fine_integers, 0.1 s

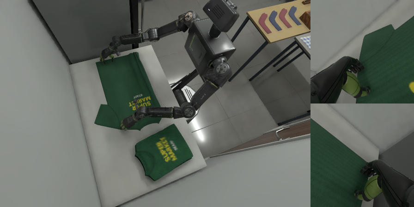R 659 -368 22, -1 0 -100, 100 0 -1, 57, tips 15 11 124, 21 82 126, 4 83 125, -12 83 122, -28 85 110. L 665 220 23, 0 0 -100, -100 0 0, 56, tips 15 -11 124, 21 -82 126, 4 -83 125, -12 -83 122, -28 -85 110. Base. Camera 698 572 1261, -21 -33 -92, -93 36 8
65941,-36840,2238,-22165,-22191,50,5657,1497,1077,12433,2117,8201,12571,391,8267,12496,-1233,8297,12156,-2765,8500,10954,66471,21963,2317,-22240,22157,67,5644,1491,-1095,12408,2106,-8210,12554,436,-8269,12534,-1221,-8311,12187,-2789,-8481,10953,0,0,0

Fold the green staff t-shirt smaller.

65887,-36865,1579,-22167,-22189,45,5642,1509,1031,12433,2120,8197,12573,404,8313,12519,-1229,8301,12152,-2756,8506,10951,66571,21965,1738,-22237,22158,71,5676,1500,-1067,12410,2110,-8207,12556,440,-8272,12530,-1284,-8233,12243,-2782,-8498,10949,1,1,1
